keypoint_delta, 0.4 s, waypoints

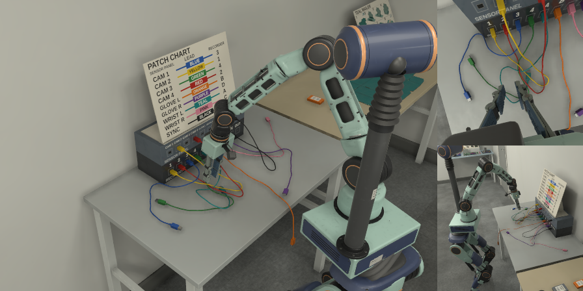R -22 1024 1313, -15 98 14, 68 0 74, 28. Base. Camera 1149, 0 57 82, 100 0 0

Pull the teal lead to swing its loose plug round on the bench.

R494551474505502495505502495 B500500500
